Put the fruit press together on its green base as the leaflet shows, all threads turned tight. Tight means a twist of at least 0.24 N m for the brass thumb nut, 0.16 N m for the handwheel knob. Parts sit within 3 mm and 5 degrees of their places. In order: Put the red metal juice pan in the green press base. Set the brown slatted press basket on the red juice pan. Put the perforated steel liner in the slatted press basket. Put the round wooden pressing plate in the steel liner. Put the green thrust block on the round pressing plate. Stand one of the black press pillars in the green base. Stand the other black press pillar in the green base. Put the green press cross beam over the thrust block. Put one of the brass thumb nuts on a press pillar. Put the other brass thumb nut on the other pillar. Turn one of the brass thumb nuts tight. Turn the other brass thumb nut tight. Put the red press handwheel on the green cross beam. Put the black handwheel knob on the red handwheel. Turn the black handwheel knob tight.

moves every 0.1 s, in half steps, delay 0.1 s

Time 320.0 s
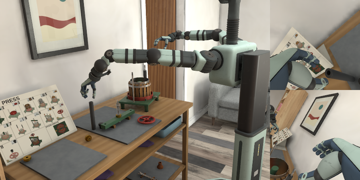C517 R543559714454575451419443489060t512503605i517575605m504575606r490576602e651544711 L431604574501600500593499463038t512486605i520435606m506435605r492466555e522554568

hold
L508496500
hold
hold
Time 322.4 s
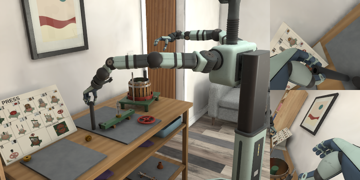C517 R543560714454575451419443489060t512503605i517575605m504575606r490576602e651544711 L432615575500600500593500463016t513475604i520448605m505445605r492466553e523557561

Li498509497r500500498
Lr500500498
Lr500500498
hold
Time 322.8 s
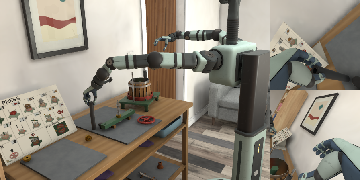C517 R543559714454575451419443489060t512503605i517575605m504575606r490576602e651544711 L432615575500600500593500463015t513474604i520448605m504446605r492466551e523557560

Lt501483494r500500498
hold
hold
L506494501r500499499
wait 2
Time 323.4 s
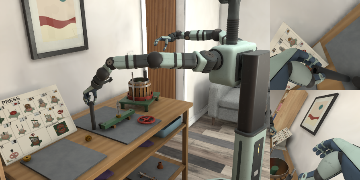C517 R543559714454575451419443489060t512503605i517575605m504575606r490576602e651544711 L432615575500600500593500463015t513474604i520448605m504446605r492466548e523557561

Lr500499499
hold
L506476499500502500500
L506442501500506500500
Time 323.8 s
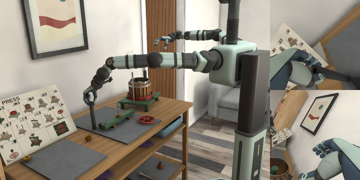C517 R543559714454575451419443489060t512503605i517575605m504575606r490576602e651544711 L432615575500600500593500463015t513474604i520448605m504446605r492465547e523557561

L506414501500508500500
L508398501500510500500
L509392506500510500500t500484495m501509496r500499499
L512390512500512500500
